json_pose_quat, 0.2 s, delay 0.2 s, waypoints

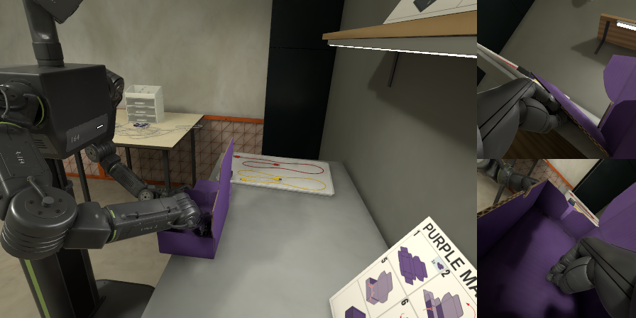R 466 -56 833, 2 11 -99, 17 98 11, 0, tips 11 41 102, 17 37 104, 4 41 104, -10 42 102, -23 44 92. L 388 175 818, 86 -50 -8, -50 -80 -34, 0, tips 9 -41 103, 18 -38 103, 2 -45 107, -10 -42 102, -23 -44 92. Base. Camera 655 -718 1392, -10 91 -40, 99 12 3
{"right": {"position": [0.466, -0.056, 0.833], "rotation": [0.004, 0.087, 0.995, 0.054], "gripper": 0.000, "thumb": [0.011, 0.041, 0.102], "index": [0.017, 0.037, 0.104], "middle": [0.004, 0.041, 0.104], "ring": [-0.010, 0.042, 0.102], "little": [-0.023, 0.044, 0.092]}, "left": {"position": [0.388, 0.175, 0.818], "rotation": [0.063, 0.665, -0.311, 0.676], "gripper": 0.000, "thumb": [0.009, -0.041, 0.103], "index": [0.018, -0.038, 0.103], "middle": [0.002, -0.045, 0.107], "ring": [-0.010, -0.042, 0.102], "little": [-0.023, -0.044, 0.092]}, "base": [0.000, 0.000, 0.000]}

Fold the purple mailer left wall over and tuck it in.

{"right": {"position": [0.464, -0.058, 0.823], "rotation": [0.002, 0.086, 0.995, 0.051], "thumb": [0.017, 0.066, 0.086], "index": [0.015, 0.024, 0.096], "middle": [0.004, 0.033, 0.100]}, "left": {"position": [0.398, 0.177, 0.868], "rotation": [0.084, 0.626, -0.537, 0.559], "thumb": [0.011, -0.039, 0.103], "index": [0.018, -0.040, 0.103], "middle": [0.003, -0.042, 0.106]}}
